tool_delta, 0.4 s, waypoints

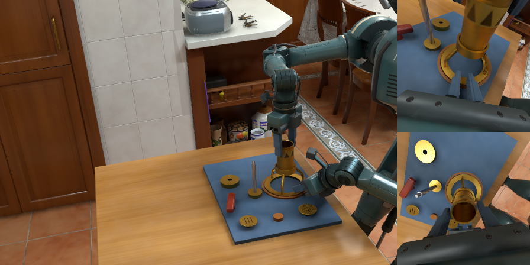R 187 738 1343, -1 100 0, 67 0 74, 59. L 221 851 1298, -50 59 63, 78 0 62, 14. Base. Camera 1705, -4 45 89, 100 9 0

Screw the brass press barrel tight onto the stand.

R501499501500500396500 L492500504500497500500
